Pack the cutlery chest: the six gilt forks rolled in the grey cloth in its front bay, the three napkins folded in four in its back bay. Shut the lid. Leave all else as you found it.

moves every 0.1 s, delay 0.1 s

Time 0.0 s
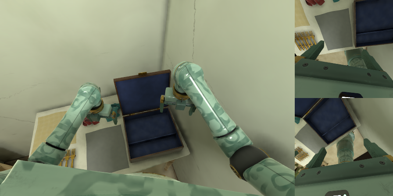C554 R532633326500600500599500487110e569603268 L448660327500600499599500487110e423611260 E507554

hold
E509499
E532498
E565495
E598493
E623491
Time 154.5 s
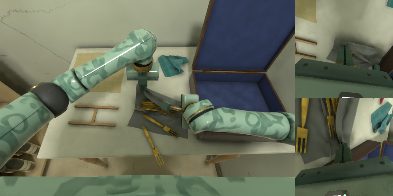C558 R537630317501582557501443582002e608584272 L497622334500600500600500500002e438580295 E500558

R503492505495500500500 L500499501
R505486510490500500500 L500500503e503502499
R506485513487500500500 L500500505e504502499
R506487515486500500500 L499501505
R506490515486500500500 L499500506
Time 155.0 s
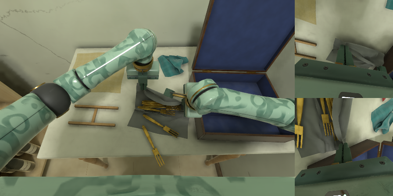C558 R539624322501590544501456590002e608579277 L498622335500600500600500500002e439580295 E500558

R505494516487500500500 L500500508
R506499518488500500500 L500502510
R506502520488500501500 L500505512
R506505521488500501500 L499508514
R505506522489500500500 L498510516
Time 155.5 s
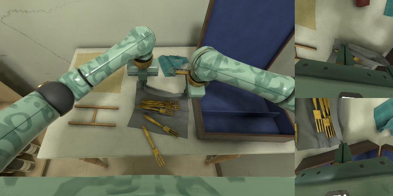C558 R542623332500598521501479598002e606573284 L497624341500600499600500500002e442579296 E500558

R505508521489500500500 L499512516
R504508519490500500500 L499513516
R503510516493500500500 L499513514
R503511516497500500500 L499513513
R503513515498500500500 L499514512
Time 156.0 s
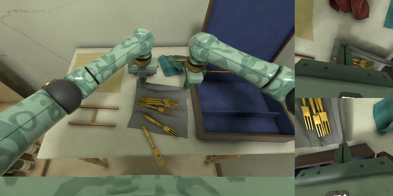C558 R545628342500600503500497600002e598572290 L497631349500600499600500500002e447578296 E500558

R503515513 L499515513
R502517511499500499500 L499516512
R501517509498500499500 L499516511
R501511505 L499510506
L499503502
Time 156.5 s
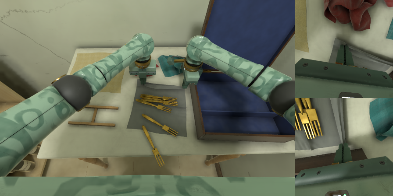C558 R546637349500600499501501600002e590574292 L497640355500600499600500500002e455575297 E500558

hold
hold
hold
L500500500500500500528
hold
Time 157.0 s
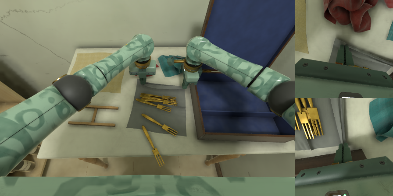C558 R546637349500600499501501600002e590575292 L496640355500600500600500500005e455575297 E500558

hold
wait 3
L500498500
L500495502
L500491504
L500487505
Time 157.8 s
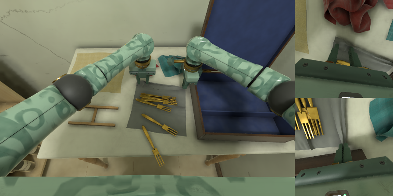C558 R546637349500600499501501600002e590575292 L496640356500600500600500500030e455574297 E500558

L500484504500501500500
L498482496500507500500
L497482486500512500500
L496482474500515500500
L495482467500516500500
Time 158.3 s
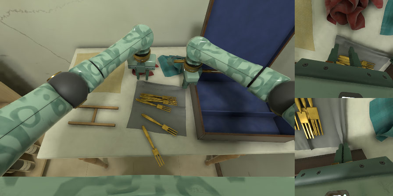C558 R546637349500600499501501600002e590575292 L496631355500600500600500490030e451574298 E500558

L495486465499516501500
L496490467499516501500
R500500500 L498495473499515500500
L499499477499515500500
L499500479499515501500
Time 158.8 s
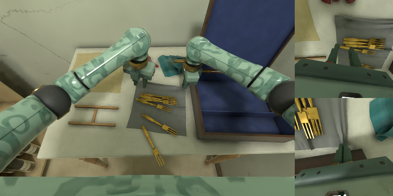C558 R546637349500600499501501600002e590575292 L494624339500600501593500462030e438582294 E500558

L500500480499514501500
L500500481499514500500
L500500481499515500500
L500500482499515500500
L501500483500514500500
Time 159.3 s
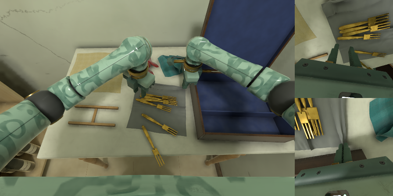C558 R546637349500600499501501600002e590575292 L494624328500600500578500438030e434584292 E500558

L502500484500514500500
L501500485500514500500
L501500486499514500500e499505495
L502500487499514500500
L503499488500514500500
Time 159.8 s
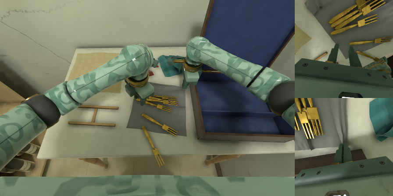C558 R546637349500600499501501600002e590575292 L494625320500600500559500419030e431587290 E500558

L502500490500515501500
L503500492500515500500
L504499493500513500500
L502499496500508500500
hold
